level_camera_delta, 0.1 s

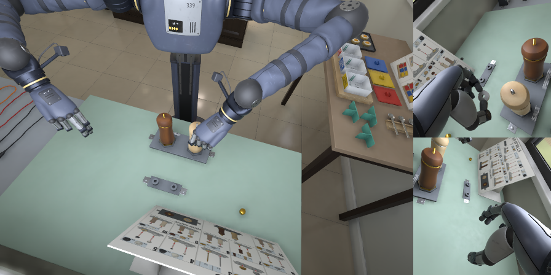R -349 518 371, 0 100 0, 78 0 -63, 68, tips 15 5 125, 24 88 126, 7 88 125, -10 40 66, -21 39 60. L 35 545 351, -5 99 15, 80 -5 60, 8, tips 17 -30 107, 18 -63 108, 6 -44 66, -10 -42 59, -22 -40 54. Base. Camera 711, 7 83 55, 100 -9 0

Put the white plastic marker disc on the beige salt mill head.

R500501500500500500499t500500500i500500500m500500500r500500500l500500500 L494472523501502500492t500496498i501504498m500499499r500500499l501499499 B500500500
